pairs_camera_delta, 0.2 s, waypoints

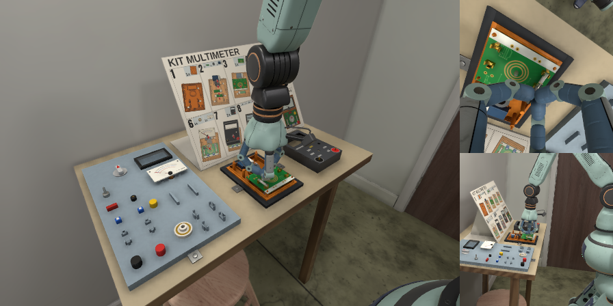R 76 50 579, 0 83 55, -80 34 -50, 2, tips 0 -11 133, 6 3 130, -6 6 132. Camera 399, -1 -83 -55

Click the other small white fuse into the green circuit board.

position x=+35 y=-12 z=+17 rotation rx=+0.2 ry=+0.2 rz=-0.3 grip=-2 thumb thumb_x=+0 thumb_y=+4 thumb_z=-3 index index_x=-2 index_y=-1 index_z=-1 middle middle_x=+2 middle_y=-4 middle_z=-2
